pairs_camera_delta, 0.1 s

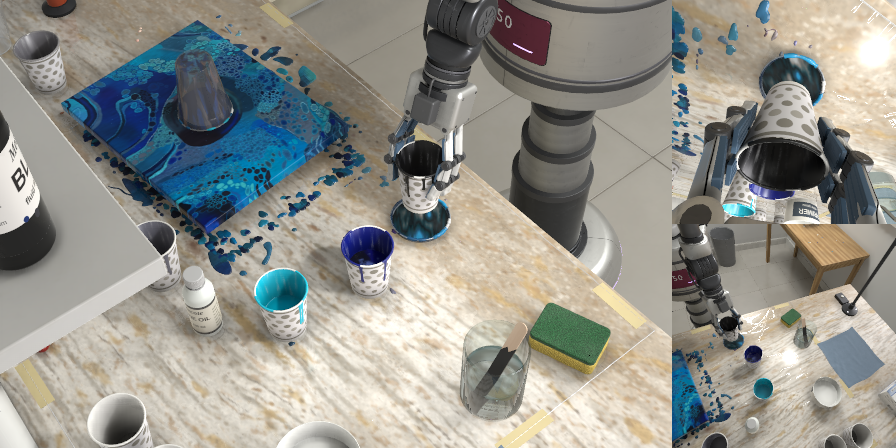R 124 -73 1380, -17 81 56, 79 45 -42, 63. Camera 1133, -6 -63 -77

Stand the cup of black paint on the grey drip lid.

position x=+0 y=+6 z=+6 grip=-5
